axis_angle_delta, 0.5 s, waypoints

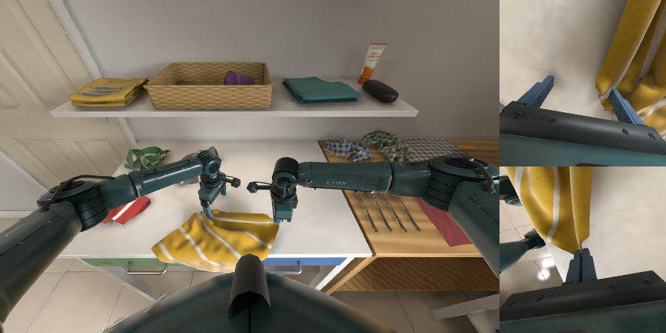R 418 -89 889, 0 0 -100, 100 0 0, 2. L 516 128 835, 0 0 -100, -92 38 0, 100. Base. Head 0 43. Camera 112 0 1404, 73 0 -68, 0 -100 0

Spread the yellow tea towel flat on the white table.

right position: 0.0 0.0 0.0; gripper: 0.1
left position: -0.4 0.2 -0.1; rotation: 0.02 -0.98 -0.18 0.2; gripper: 10.0
base: 0.0 0.0 0.0
head: 0.1 -0.2
